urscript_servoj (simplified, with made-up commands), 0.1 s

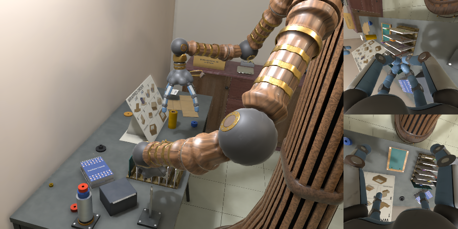R joints 72 39 -104 113 47 -101 -13, 491 -201 282, -13 8 -99, 53 85 0, 195, tips 0 -110 179, 109 0 179, 0 109 179, -109 0 179. L joints 73 56 -131 90 108 -36 -40, 495 166 169, 5 -73 -68, -77 41 -49, 12, tips 0 18 176, 13 0 174, 0 -13 174, -13 0 174. Torso joints 711. Base. Camera 263 1052 878, 19 -87 -46, -97 -25 7
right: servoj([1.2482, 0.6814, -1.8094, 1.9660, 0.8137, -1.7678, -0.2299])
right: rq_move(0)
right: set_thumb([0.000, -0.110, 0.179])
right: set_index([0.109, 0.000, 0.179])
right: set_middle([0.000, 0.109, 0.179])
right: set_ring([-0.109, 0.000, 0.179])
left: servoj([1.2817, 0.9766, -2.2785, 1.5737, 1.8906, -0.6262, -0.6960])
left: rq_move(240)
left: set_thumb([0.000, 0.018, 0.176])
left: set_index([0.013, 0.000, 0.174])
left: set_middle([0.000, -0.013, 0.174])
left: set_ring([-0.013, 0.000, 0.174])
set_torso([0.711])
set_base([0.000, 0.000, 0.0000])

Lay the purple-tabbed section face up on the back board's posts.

right: servoj([1.2377, 0.6995, -1.8220, 1.9650, 0.8352, -1.7446, -0.1926])
left: servoj([1.2768, 0.9514, -2.2504, 1.5329, 1.9138, -0.6918, -0.8138])
left: rq_move(222)
left: set_thumb([0.000, 0.023, 0.179])
left: set_index([0.023, 0.000, 0.179])
left: set_middle([0.000, -0.023, 0.179])
left: set_ring([-0.022, 0.000, 0.179])
set_base([0.000, 0.000, 0.0001])
